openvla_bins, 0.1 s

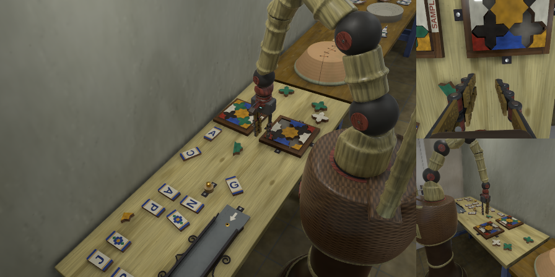R 236 -27 1519, 9 75 66, 80 35 -50, 36. Base. Camera 1963, -8 -74 -67

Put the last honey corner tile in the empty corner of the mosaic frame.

110 136 121 128 130 130 114 128 128 128
